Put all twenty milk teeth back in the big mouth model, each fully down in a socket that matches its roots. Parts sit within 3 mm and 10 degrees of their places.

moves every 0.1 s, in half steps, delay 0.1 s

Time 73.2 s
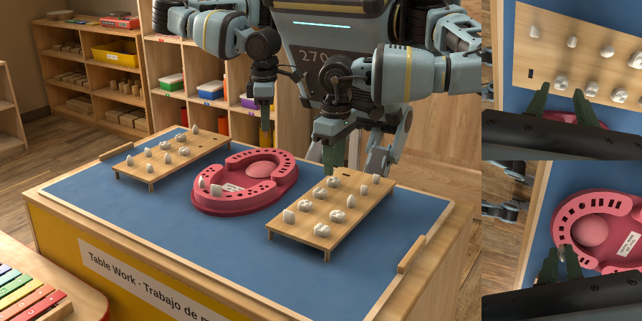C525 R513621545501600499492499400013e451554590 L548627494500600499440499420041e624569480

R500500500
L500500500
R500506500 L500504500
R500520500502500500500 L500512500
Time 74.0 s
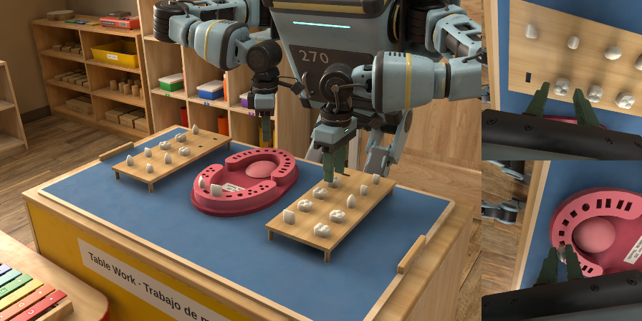C525 R513631544501600500492500400013e452559589 L548633494500600499439499421041e624572480

R500532500 L500520500
R498524500500498500500 L500512500
R500516500500498500510 L500508500500500500477
R500506500500500500509 L500504500
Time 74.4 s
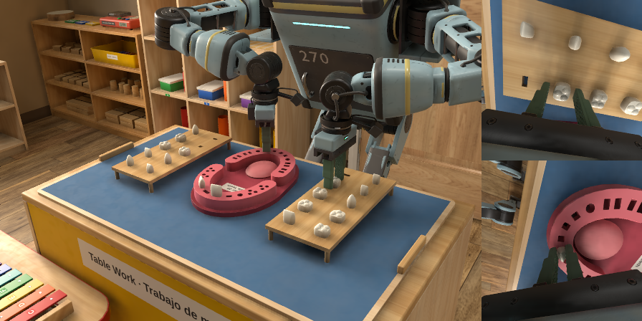C525 R513636544501600500492500400018e452562588 L548636494500600499439499421040e624572480

R500504500 L500502500
hold
R500496500 L500496500
R500482500 L500484500
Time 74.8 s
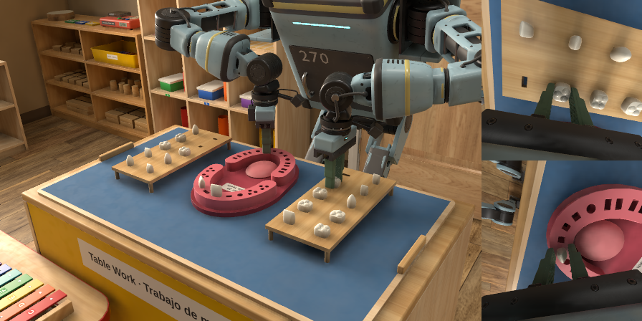C525 R513636544501600500492500400022e452563588 L548636494500600499439499421026e624572480

R500466500e500474500 L500468500
R500456500 L500456500
R496456500500502500515 L498450498500496500500
R486466500500504500500 L490450498500488500500
